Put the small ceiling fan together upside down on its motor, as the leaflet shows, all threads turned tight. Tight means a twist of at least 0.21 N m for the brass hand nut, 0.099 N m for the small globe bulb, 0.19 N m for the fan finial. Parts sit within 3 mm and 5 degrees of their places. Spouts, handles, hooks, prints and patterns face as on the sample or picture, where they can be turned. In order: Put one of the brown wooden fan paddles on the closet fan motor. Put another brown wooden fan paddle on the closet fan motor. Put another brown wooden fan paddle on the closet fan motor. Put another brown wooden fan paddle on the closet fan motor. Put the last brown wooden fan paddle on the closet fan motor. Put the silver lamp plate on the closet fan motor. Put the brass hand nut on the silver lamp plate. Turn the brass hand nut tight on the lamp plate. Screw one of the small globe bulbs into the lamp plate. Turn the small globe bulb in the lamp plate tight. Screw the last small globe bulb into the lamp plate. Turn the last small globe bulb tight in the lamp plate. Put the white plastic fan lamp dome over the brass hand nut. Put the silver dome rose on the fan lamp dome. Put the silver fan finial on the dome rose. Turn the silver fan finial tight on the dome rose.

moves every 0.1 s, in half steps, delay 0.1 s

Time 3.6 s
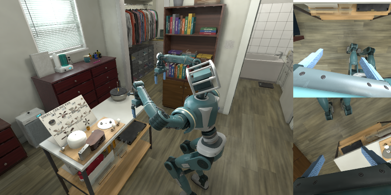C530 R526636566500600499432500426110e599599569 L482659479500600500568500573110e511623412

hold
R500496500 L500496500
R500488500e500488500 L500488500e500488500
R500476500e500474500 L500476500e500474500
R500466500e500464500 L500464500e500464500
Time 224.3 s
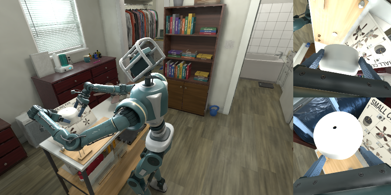C530 R364657486452578460435499576102e444645550 L349659465519577561405500531103e400643398

hold
hold
B500499500
B500497499
B500494498
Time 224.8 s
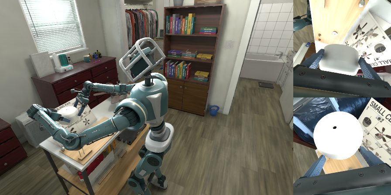C530 R364656486452578460435499576102e444644550 L349658465519577561405500531102e400642398

B500490497
B500486496
R492494490 B500483495
B500481494
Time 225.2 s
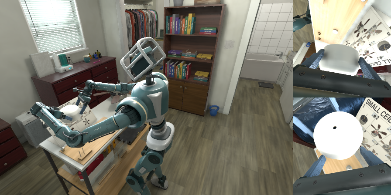C530 R366656492452578460436499577102e446644555 L351658472520577560405500532102e401642403

B500478493
B499475492
L513500515502508499500 B499472491
B500470490
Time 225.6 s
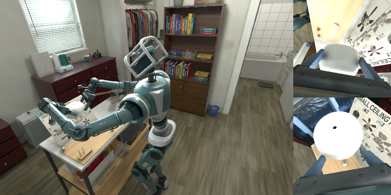C530 R371656504451578462438499578102e452644565 L355658485521577560406500534103e403642414

B500468490
B500467490
B499465489
B499464488
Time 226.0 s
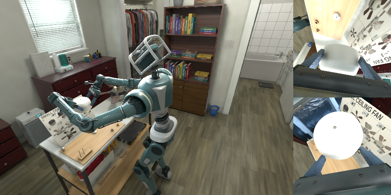C530 R377656522450578463440499580102e460644579 L361658503523577559407500537103e407642431

B500463488
B500462488
B499462488
B499462488
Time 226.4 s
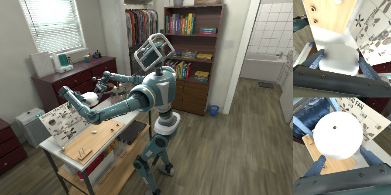C530 R386656542448578465444499583102e471644596 L369658523525577558409500540103e412642449

B500462488
B500462488
B499463488
B499465489
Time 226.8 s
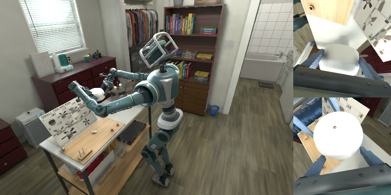C530 R396656562447578467447499585102e482644613 L378658544528577557410500544103e418642468

L517500510 B500466490
B500468490
B500470490
B500472491
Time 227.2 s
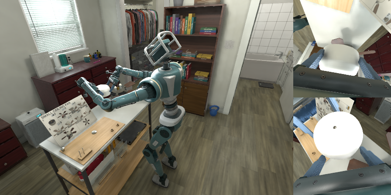C530 R405656579446578469449499586102e493644627 L387658562529577556412500547103e425642485

B500474492
B499477493
B499480493
B500483494
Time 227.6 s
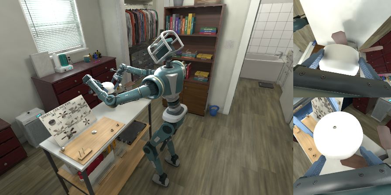C530 R412656592445578470451499587102e502644638 L393658574531577555413500549103e430642498

B500486496
B500489497
B500492497
B500495498
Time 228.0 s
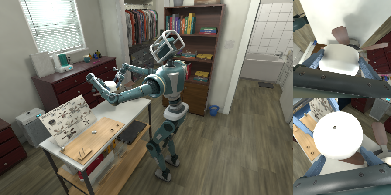C530 R416656598445578471453499588102e507644644 L397658581531577555413500550103e433642505

hold
hold
R492494507495500504500 L517500525503504497500
R497494527495498504500 L515500545
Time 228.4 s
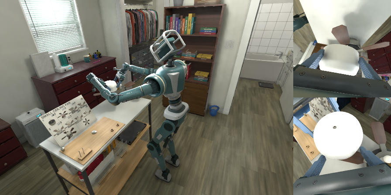C530 R416656599445578471453499588102e508644645 L397658582532577555413500550103e433642506

R501496552495496504500 L516500568502500499500
R502496570495494504500 L517498583502498499500
R503496580497492503500 L519498595503496500500
R504496590498490501500 L520498602503494500500
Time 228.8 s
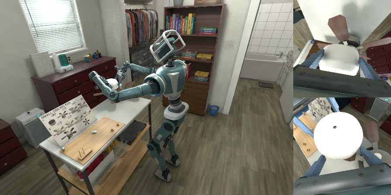C530 R417656614445577468450500586102e512644651 L399658596530577556412501547103e432642515

R503496592497488503500 L521496606503492500500
R503496592497488503500 L521496609503492500500
R505496591498490501500 L521496609503492500500
R506496590498488501500 L519496608503492500500
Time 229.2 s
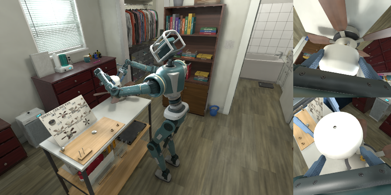C530 R418656636448578464444500583102e516642658 L402658617526577558409500541103e433640530

R505498588497488503500 L519498608504490499500
R504502584497488503500 L518502606504490499500
R504522563498490501500 L514522583503492500500
R502544536498492501500 L509542556504494502500
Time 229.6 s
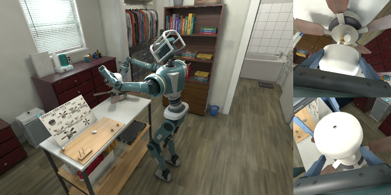C530 R420657658450577461438500579102e517636661 L405660638523577559406501535103e438634547

R499548511 L506548532
R498540494 L503538516
R498520489 L504518510
L502502509
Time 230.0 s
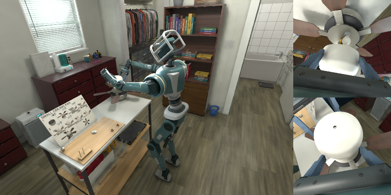C530 R420667662451577460437500578102e517638661 L406669642522577560406500534103e441637552

hold
hold
R498508486 L505508509
R495520485 L508520509
R493524485 L508526509
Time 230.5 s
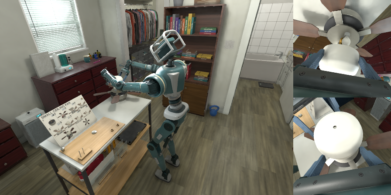C530 R420668662450577460437500578102e517639661 L406670642522577560406500534103e441638552

R493522485 L509524511
R494510484 L509514511
R494500484
hold
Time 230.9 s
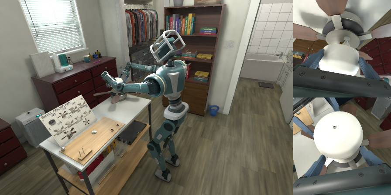C530 R420673662451578460437500577102e517640660 L406676642521577560406500533102e442641551

hold
R495506488 L513508515
R498518489 L516520518
R497526487 L514528517
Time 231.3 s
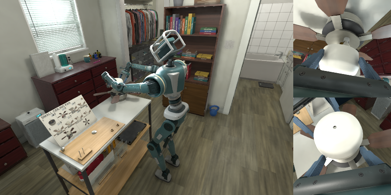C530 R420675663451578460437500577102e517641660 L406678642521577560406500533102e442641551

R494522484 L513524515
R493512482497496503500 L512514514
hold
hold
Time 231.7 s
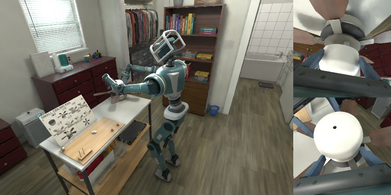C530 R420679663451578460437500577102e518643659 L407682643521577560406500533102e443644552

hold
R496498483 L512500514e500496503
R496504483 L512506514
R494508481 L510508512
R494508481 L510508512
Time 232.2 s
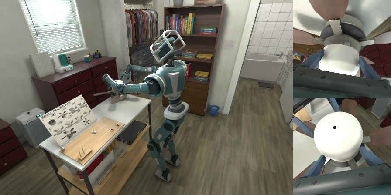C530 R421680663451578460437499577102e518644660 L407683643521577560406500533102e443643552

R493506482 L510508512
R493506482 L510506512
L510502512
L512498514
